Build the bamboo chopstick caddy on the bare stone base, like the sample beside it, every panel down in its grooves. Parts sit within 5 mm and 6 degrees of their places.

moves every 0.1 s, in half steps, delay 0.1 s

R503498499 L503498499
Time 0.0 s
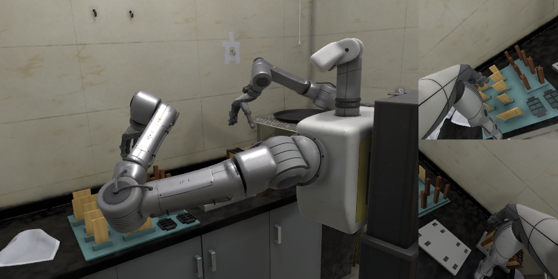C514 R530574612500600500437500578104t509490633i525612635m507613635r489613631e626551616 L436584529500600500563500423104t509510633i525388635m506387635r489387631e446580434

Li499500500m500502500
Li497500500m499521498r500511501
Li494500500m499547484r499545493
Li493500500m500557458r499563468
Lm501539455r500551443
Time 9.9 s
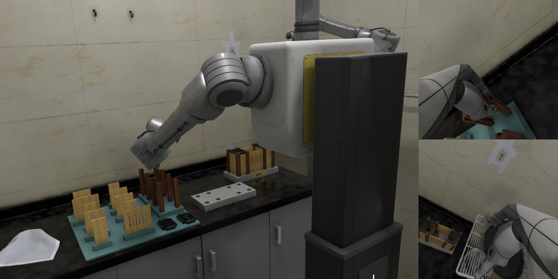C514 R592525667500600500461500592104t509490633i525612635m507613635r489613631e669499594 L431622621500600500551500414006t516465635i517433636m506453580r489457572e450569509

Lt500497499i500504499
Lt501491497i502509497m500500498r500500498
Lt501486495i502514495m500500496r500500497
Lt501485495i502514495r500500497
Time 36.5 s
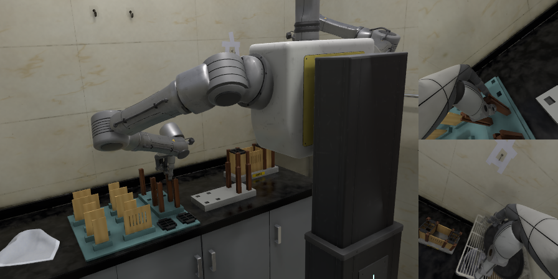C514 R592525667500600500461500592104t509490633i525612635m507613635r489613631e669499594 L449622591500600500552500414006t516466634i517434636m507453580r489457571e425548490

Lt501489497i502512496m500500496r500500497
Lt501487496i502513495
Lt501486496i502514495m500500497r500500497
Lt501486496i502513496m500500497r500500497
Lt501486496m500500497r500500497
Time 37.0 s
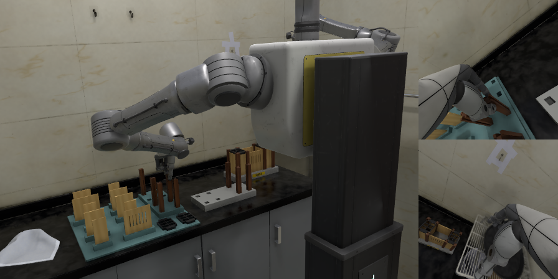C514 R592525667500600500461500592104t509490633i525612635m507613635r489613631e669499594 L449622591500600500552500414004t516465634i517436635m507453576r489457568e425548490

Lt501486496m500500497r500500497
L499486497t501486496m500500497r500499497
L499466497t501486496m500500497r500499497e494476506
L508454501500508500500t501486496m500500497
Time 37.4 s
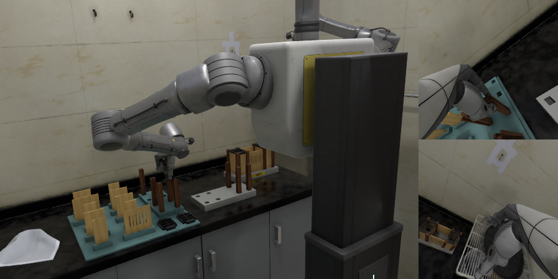C514 R592525667500600500461500592104t509490633i525612635m507613635r489613631e669499594 L449620591500600500552500414004t516464634i517436635m507452572r489456563e425546490

L523456506500522500500t501486496m500500497r500499498
L537468509500538500500t501487496m500499498
L543478511502556501500t501487496m499499498r500499499
L544488509500566500500t501487496r500498499e492462510
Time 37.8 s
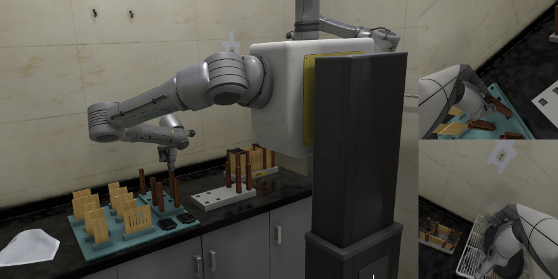C514 R593525667500600500461500592104t509490633i525612635m507613635r489613631e669499593 L453613593500600500538500408004t516464634i517436635m507452569r489455561e423541491

L539492509501568498500t501487496e495456520
L537494509501568498500t501487496e498446529
L537496509501570498500t501487496e505436542
L537496509501568498500t501487496e513424555
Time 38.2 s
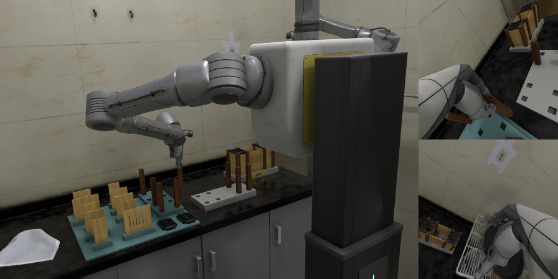C514 R592525667500600500461500592104t509490633i525612635m507613635r489613631e669499594 L462612595499600500490500401004t516464634i517436635m507451568r489453560e422532495

L538494507501566496500t501487496e526404577
L533494507501560498500t501487496e542388591
Re494508506 L525494509500550500500t501487496e544418579
L525494509500544500500t501487496e526488541
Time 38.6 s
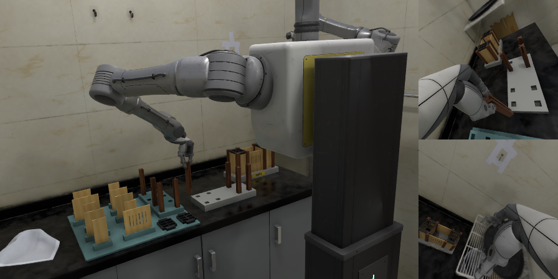C514 R592525667500600500461500592104t509490633i525612635m507613635r489613631e669499593 L470611597501600501444501417004t516464634i517436635m507451568r489453560e426514508

L533498503500544500500t501487496e510554514
L533498503498546499500t501487496e509574505
L530506504499542497500t501487496e519566517
L520514503501526498500t501487496
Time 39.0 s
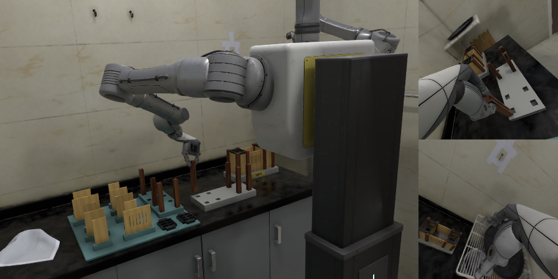C514 R592524667500600500461500592104t509490633i525612635m507613635r489613631e669499594 L477611600501600500418501442004t516464634i517436635m507451568r489453560e431520514

L509522499500510500500t501487496
Lt501487496
L499502496t501487496
Lt501487496
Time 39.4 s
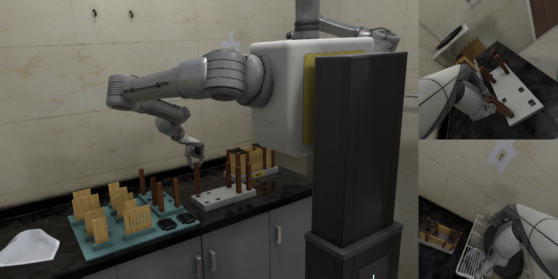C514 R593525667500600500461500592104t509490633i525612635m507613635r489613631e669499594 L479614600501600500414501449004t516464634i517436635m507451568r489453560e432524515

Lt501487496
L499498497t501487496
L497502497t501487496
L497506497499502502500t501487496
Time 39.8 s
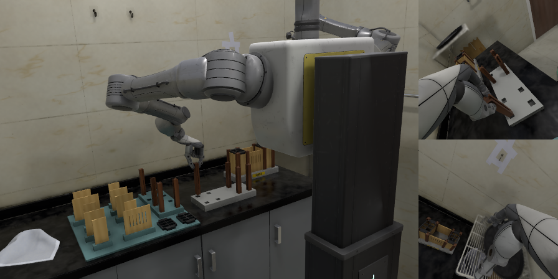C514 R592525667500600500461500592104t509490633i525612635m507613635r489613631e669499594 L479614600501600500414501449004t516464634i517436635m507451568r489453560e432524515

L498510495t501487496
L499512496502502501500t501487496
L499518497t501487496
L499522497t501487496
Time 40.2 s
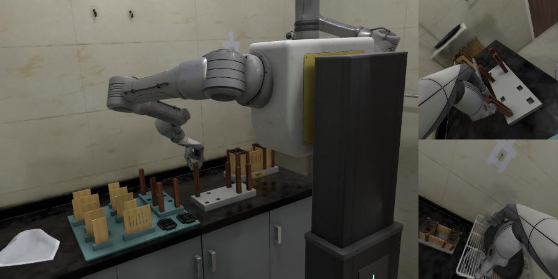C514 R592525667500600500461500592104t509490633i525612635m507613635r489613631e669499594 L478617600501600501413501450004t516464634i517436635m507451568r489453560e433526515

L499524496t501487496
L501520496t501487496
L501512498t501487496
Lt501487496
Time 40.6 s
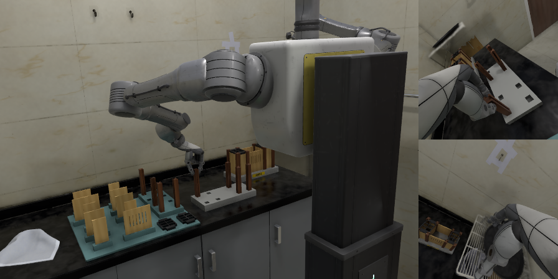C514 R592525667500600500461500592104t509490633i525612635m507613635r489613631e669499594 L478622600501600501413501450004t516464634i517436635m507451568r489453560e434530516

Lt501487496
Lt501487496
Lt501490497i502510497
Lt500497499i500503499
L499500496t500501500i500499500
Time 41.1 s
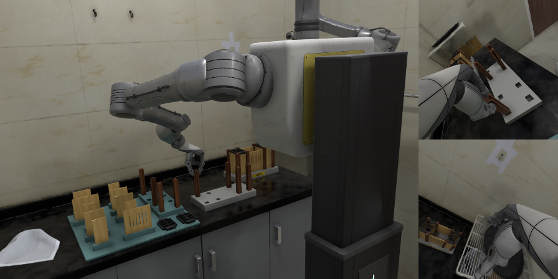C514 R592525667500600500461500592104t509490633i525612635m507613635r489613631e669499594 L478622600501600501413501450004t516464634i517435636m507451568r489453560e434530516

hold
L499498496t500501500i500499500
L499496497t500501500
Lt499503500i499497500
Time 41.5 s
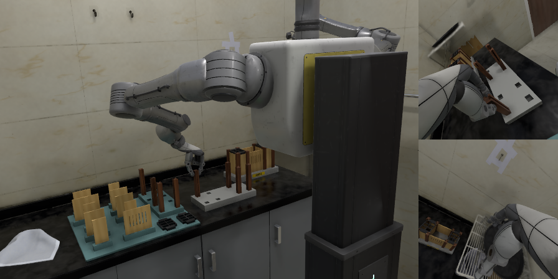C514 R592525667500600500461500592104t509490633i525612635m507613635r489613631e669499594 L478623600501600501413501450007t516466634i517433636m507451568r489453560e434530515

L501494498t499506500i499493500m500500502r500502504
L501488498t499505500i499494500m500501508r500501505
L499474496i500497500m500501505r500501506e498482506
L498462493m500503505r500501506
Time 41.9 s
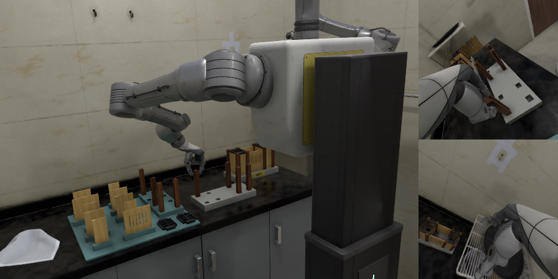C514 R592525667500600500461500592104t509490633i525612635m507613635r489613631e669499594 L478621600501600501413501450015t515471634i516427636m507452571r489455564e433529516

L490456486m500502505
L476460471m500501504r500501504
L457472447r500501502
L439484426498498499500m500499502e460482439
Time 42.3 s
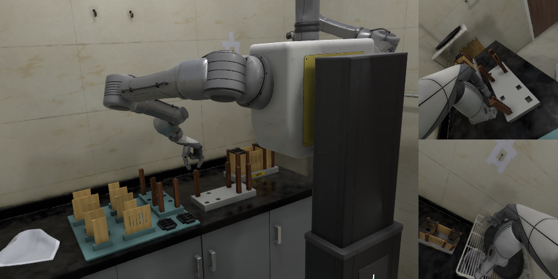C514 R593525667500600500461500592104t509490633i525612635m507613635r489613631e669500594 L475613596500600501413501450015t515472634i516426636m507455577r489456570e427522509

L432492417e459484429
L434494422e466490433
L448498437m500499501
L465500456m500499501
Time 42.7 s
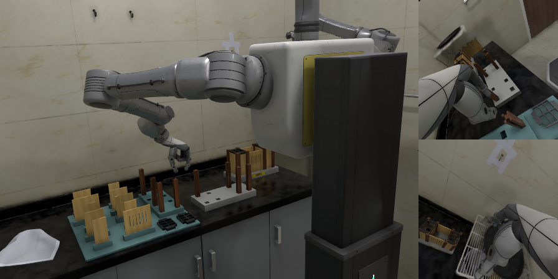C514 R592525667500600500461500592104t509490633i525612635m507613635r489613631e669499594 L461611580500600501414501449015t515472634i516426636m507454579r489456571e420518494

L483498477m500499501
hold
hold
hold
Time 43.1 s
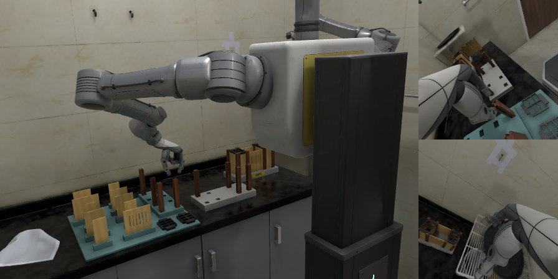C514 R592525667500600500461500592104t509490633i525612635m507613635r489613631e669500594 L458611576501600500414501449016t515472634i516427636m507453580r489456571e419518491

hold
L501502496
L501516498499498502500
L503532499t500498500i500503500
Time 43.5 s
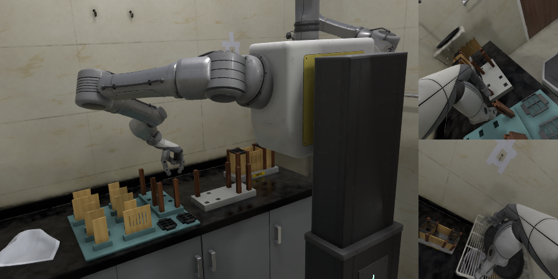C514 R592525667500600500461500592104t509490633i525612635m507613635r489613631e669500594 L458612576500600500414500449016t515472634i516427636m507453580r489456571e419518491

L503546499t501495500i500507500
L501550498
L499532496t501496500i501507499
L499510496t501496500i501507499
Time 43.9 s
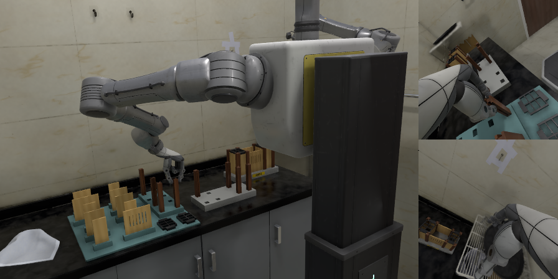C514 R592525667500600500461500592104t509490633i525612635m507613635r489613631e669500594 L458622576500600499414500449008t516468634i517433636m507453580r489456571e420524493

Li501506500
Lt500497499i500503499
Lt501492497i501507497m500500498r500500498
Lt501486496i502512495m500500496r500500497
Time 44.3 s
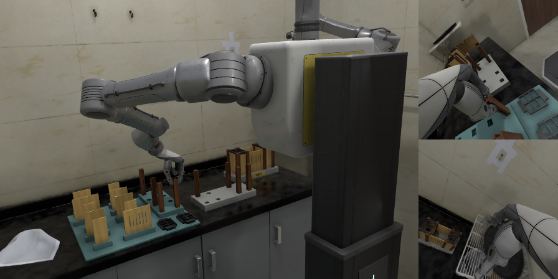C514 R593525667500600500461500592104t509490633i525612635m507613635r489613631e669499594 L458622576500600500414500449006t516467634i517436636m507453580r489456571e420525493

L499494497t501486496r500500497
L501476498t501486496i502513496m500500497r500500497e500484506
L503458499t501487496m500500497r500500497
L516454503t501487496m500500497r500500497
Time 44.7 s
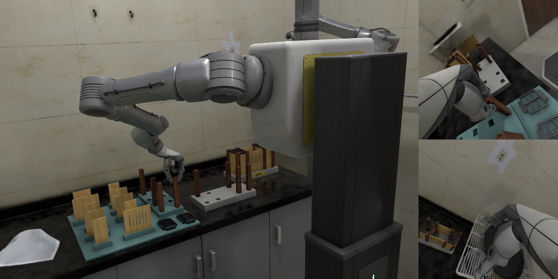C514 R592525667500600500461500592104t509490633i525612635m507613635r489613631e669500594 L458618576500600500414500448004t516465634i517437635m507453575r489456566e420521493

L537460509t501487496m500500497r500499497
L569472520t501487496i502513495m500500497r500499497
L596484527t501487496m500500497r500499497e526484560
L611490534501500498500t501487496m500500497e537486576
